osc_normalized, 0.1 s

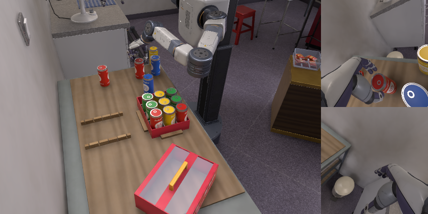R 480 -288 1133, 0 0 -100, 100 0 0, 96, tips 15 -12 123, 21 106 124, 4 106 125, -13 107 122, -28 104 102. L 440 92 956, -1 0 -100, -70 71 0, 58, tips 15 -11 124, 24 -85 126, 6 -84 125, -10 -40 66, -21 -39 60. Camera 736 1254 1649, -26 -71 -66, -94 34 0

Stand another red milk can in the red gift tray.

[0.000, 0.000, 0.000, 0.000, 0.000, 0.000, -1.00, 0.000, 0.000, 0.000, 0.000, 0.000, 0.000, 0.000, 0.000, 0.000, 0.000, 0.000, 0.000, 0.000, 0.000, 0.000, 0.004, 0.001, -0.038, 0.000, 0.000, 0.000, -0.15, 0.000, 0.036, 0.000, 0.000, 0.000, 0.000, 0.000, -0.009, -0.002, -0.001, 0.000, 0.011, 0.000, 0.006, 0.006]
